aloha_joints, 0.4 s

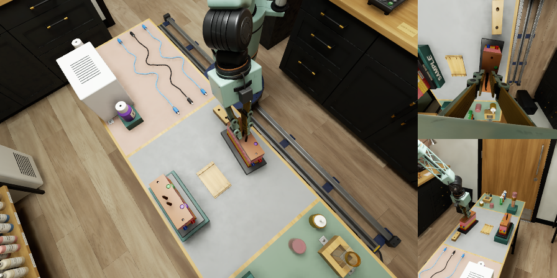R joints -4 23 117 25 26 -57, 746 111 149, 25 20 -95, -63 78 0, 17. Torso joints 46. Base. Camera 1054 95 815, -36 -12 -93, -19 98 -6
[-0.066, 0.406, 2.046, 0.443, 0.453, -0.990, 0.10, 0.046, 0.000, 0.000, 0.000]

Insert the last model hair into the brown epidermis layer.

[-0.066, 0.391, 2.035, 0.421, 0.476, -0.966, 0.10, 0.046, 0.000, 0.000, 0.000]
